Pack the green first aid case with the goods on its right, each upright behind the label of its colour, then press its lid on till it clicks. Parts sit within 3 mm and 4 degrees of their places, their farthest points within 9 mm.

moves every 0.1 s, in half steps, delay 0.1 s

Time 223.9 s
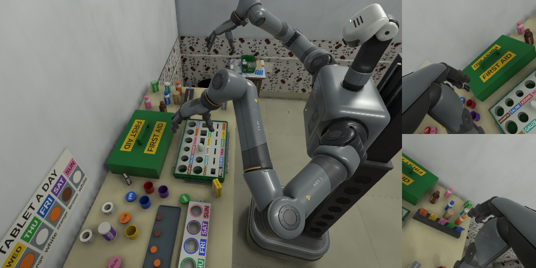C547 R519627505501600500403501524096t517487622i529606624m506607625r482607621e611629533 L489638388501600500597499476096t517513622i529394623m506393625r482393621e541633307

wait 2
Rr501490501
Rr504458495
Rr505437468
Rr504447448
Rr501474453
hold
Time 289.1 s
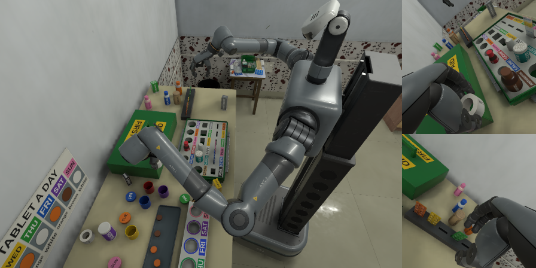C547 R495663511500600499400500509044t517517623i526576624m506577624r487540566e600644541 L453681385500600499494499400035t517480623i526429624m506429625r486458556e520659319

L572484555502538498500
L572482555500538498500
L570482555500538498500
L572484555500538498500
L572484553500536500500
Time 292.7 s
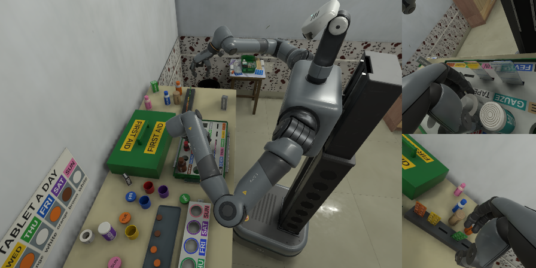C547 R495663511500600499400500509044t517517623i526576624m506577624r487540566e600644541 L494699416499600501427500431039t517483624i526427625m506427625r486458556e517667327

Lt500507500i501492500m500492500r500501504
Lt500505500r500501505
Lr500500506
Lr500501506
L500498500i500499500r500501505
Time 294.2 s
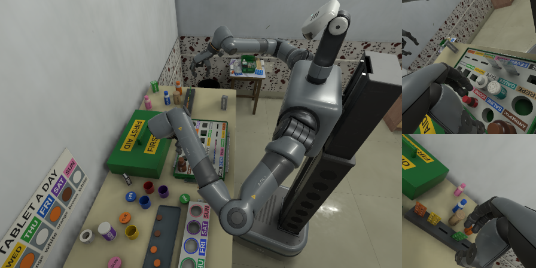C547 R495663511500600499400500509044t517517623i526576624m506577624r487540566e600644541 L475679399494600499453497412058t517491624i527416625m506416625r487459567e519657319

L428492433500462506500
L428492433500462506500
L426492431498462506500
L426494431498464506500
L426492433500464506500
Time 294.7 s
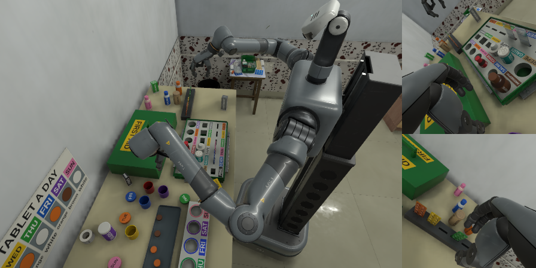C547 R495663511500600499400500509044t517517623i526576624m506577624r487540566e600644541 L455677380490599495488494401058t517491624i527416625m506416625r487459567e523654313

L426492433500462506500
L426492433498462508500
L426492433498464508500
L426492433500462506500
L426492433500462506500
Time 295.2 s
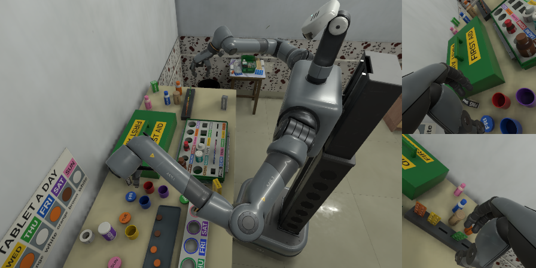C547 R495663511500600499400500509044t517517623i526576624m506577624r487540566e600644541 L434675361487599491523494403058t517491624i527416625m506416625r487459567e523651312

L426492433498462506500
L426492433498462508500
L426494433498464508500
L424492433500462506500
L424492433500462506500
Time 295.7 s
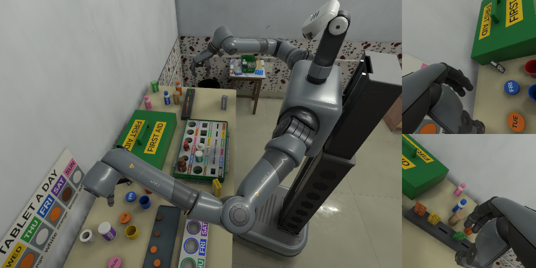C547 R495663511500600499400500509044t517517623i526576624m506577624r487540566e600644541 L414673342487598485556495417058t517491624i527416625m506416625r487459567e517647316

L426494435498462508500
L426502435498462508500
L428516437498466508500
L448546456498476506500
L473576479498486504500
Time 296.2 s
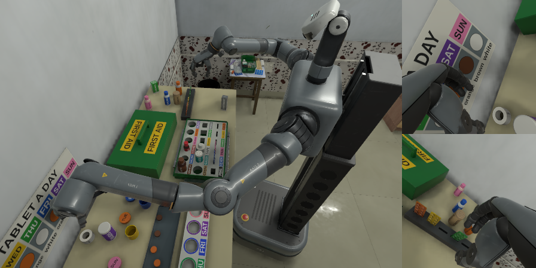C547 R495663511500600499400500509044t517517623i526576624m506577624r487540566e600644541 L396674325488597481579498439058t517491624i527416625m506416625r487459567e506643327

L488594492
L496594500
L500576502
L500556502
L500526502
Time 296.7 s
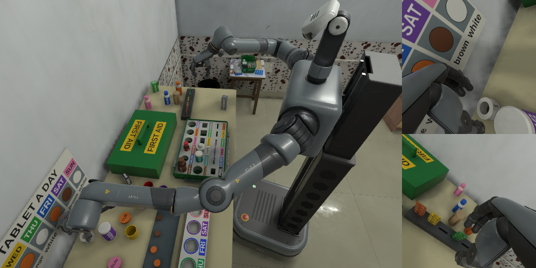C547 R495663511500600499400500509044t517517623i526576624m506577624r487540566e600644541 L393698322488597479583498444058t517491624i527416625m506416625r487459567e504649332

L500508502
hold
hold
L504508502
L506520504t500496500i500503500m500503500
L504526504t500494500i500505500m500505500
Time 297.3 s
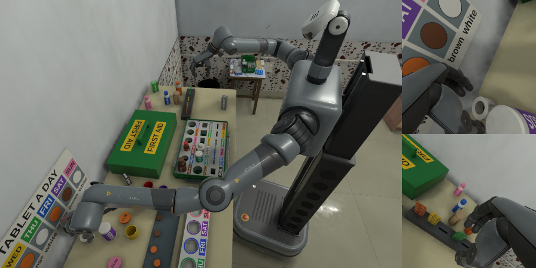C547 R495663511500600499400500509044t517517623i526576624m506577624r487540566e600644541 L393701322487597479583499444058t517491624i527416625m506416625r487459567e505651332

L500526502m500505500
L500524500t500495500i500505500m500505500
L500520502t500496500i500505500m500505500
L500512500t500496500i500505500m500505500
Lt500497500i500505500m500505500
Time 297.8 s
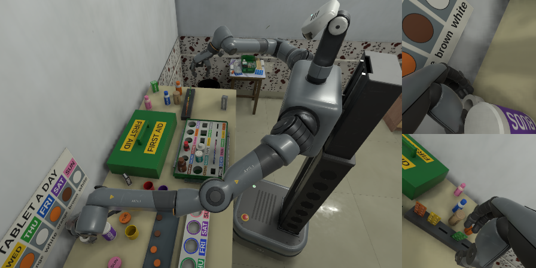C547 R495663511500600499400500509044t517517623i526576624m506577624r487540566e600644541 L394708323487597479583498444045t517484624i526423625m506422625r487459567e505653334

Lt500496500i500505500m500505500
Lt500496500i500505500m500505500
Lt500501500i500505500m500501500
Lt500499500i500501500m500501500
Lt500494499i500501499m500503499r500500499
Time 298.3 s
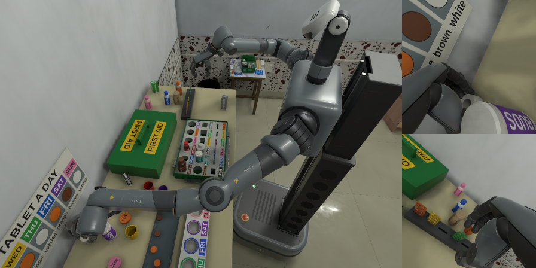C547 R495663511500600499400500509044t517517623i526576624m506577624r487540566e600644541 L394708323487597479583498444036t517482624i526429625m506428625r487459567e505653334

Lt501489498i500502499m500505498r500500497
Lt501488498i500504499
Lm500505498r500500497
Li500505499m500506498r500500497
hold
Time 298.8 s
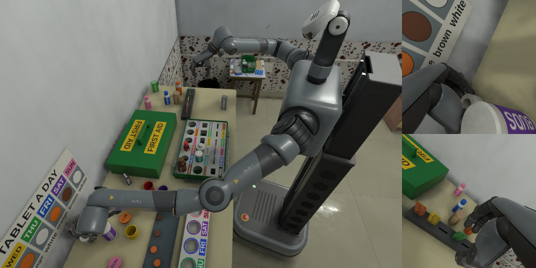C547 R495663511500600499400500509044t517517623i526576624m506577624r487540566e600644541 L394708322487597479583498444035t517480623i526429624m506428624r487459564e505653334

Lr500500497
hold
Lm500506499r500500497
hold
L502488498
L502470500r500499498
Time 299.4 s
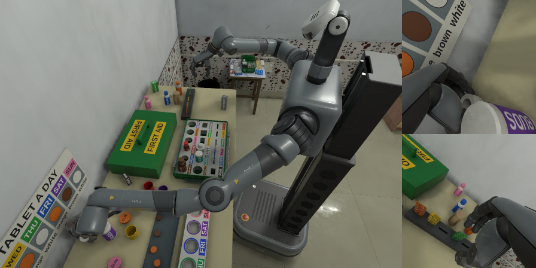C547 R495663511500600499400500509044t517517623i526576624m506577624r487540566e600644541 L394708322487597479583498444034t517480623i526429624m506429625r487459559e505653334

L500446500
L500422500e501470480
L500404500r500498499
L502398500
L512406508500504498500
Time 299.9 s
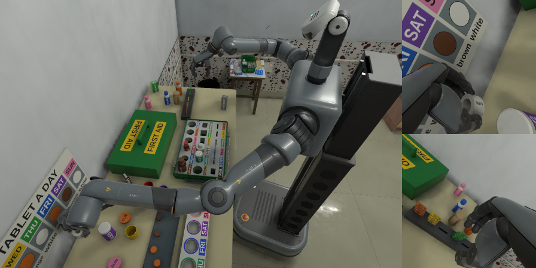C547 R495663511500600499400500509044t517517623i526576624m506577624r487540566e600643541 L393691322487597479583499444034t517480623i526429624m506429625r487458557e505648329

L527416523500514498500
L545440542500524500500
L562472554500530500500
L572496563500534500500
L574504565502536498500
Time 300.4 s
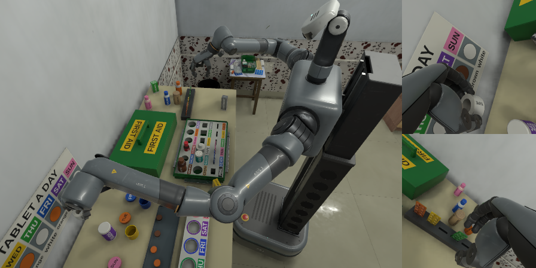C547 R495663511500600499400500509044t517517623i526576624m506577624r487540566e600643541 L402672331484597481573498432034t517480623i526429624m506429625r486457556e511645320

L574508565502538498500
L572508565502538498500
L572508565500538498500
L574508565500538498500
L572508565502536498500e527510485
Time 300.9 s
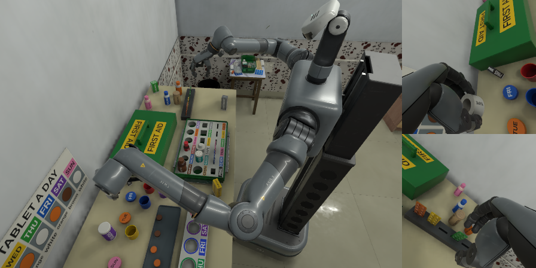C547 R495663511500600499400500509044t517517623i526576624m506577624r487540566e600643541 L422673349479597487545498411034t517480623i526429624m506429625r486457556e523650312

L572508565502536498500
L572508565502536498500
L574508565502538498500
L572508565500538498500
L572508565500536498500
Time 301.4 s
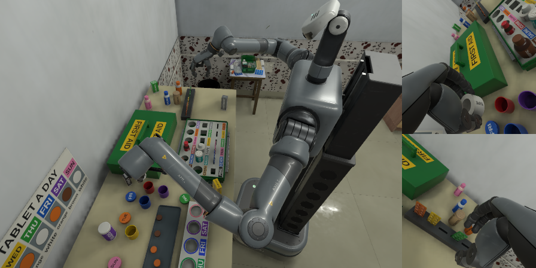C547 R495663511500600499400500509044t517517623i526576624m506577624r487540566e600643541 L441675367476597496512499401034t517480623i526429624m506429625r486457556e529653309

L572508565502536498500
L572506565502536498500
L570506563500536500500
L570506565502536500500
L572506565502538498500
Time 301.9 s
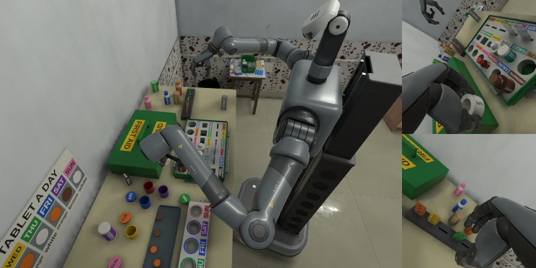C547 R495663511500600499400500509044t517517623i526576624m506577624r487540566e600643541 L461676385476597504478499402034t517480623i526429624m506429625r486457556e530656310

L570506563500536498500
L572506565500536498500
L570504563500536498500
L568506560502536500500
L562510558502532500500
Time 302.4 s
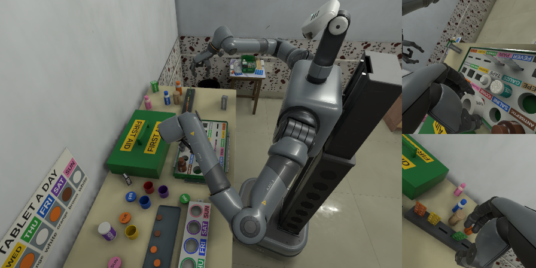C547 R495663511500600499400500509044t517517623i526576624m506577624r487540566e600643541 L481678403480597512446499416034t517480623i526429624m506429625r486457556e526659314

L554514550500528498500
L543520538500522498500
L527528523502514500500
L512534510
L502528502
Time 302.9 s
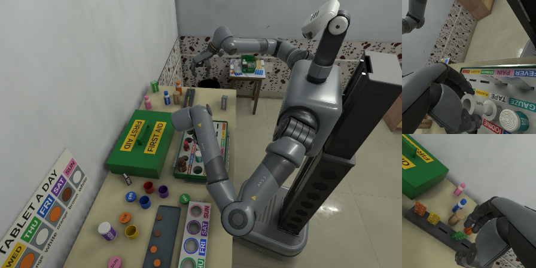C547 R495663511500600499400500509044t517517623i526576624m506577624r487540566e600643541 L494683415484597517428500431034t517480623i526429624m506429625r486457556e521662319

hold
L498502500500500500500
L500500500
hold
L500504498500500502500
L498510500502500506500
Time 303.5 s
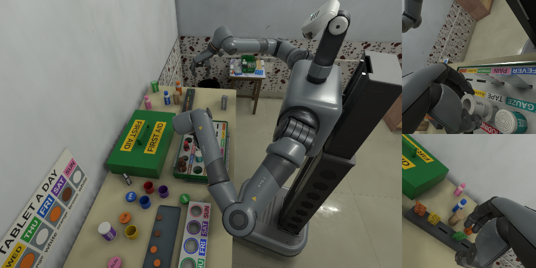C547 R495663511500600499400500509044t517517623i526576624m506577624r487540566e600643541 L494686415484597517428500431034t517480623i526429624m506429625r486457556e522663319

L498516500502500506500
L500518500
L500518500
L500520500
L500518500
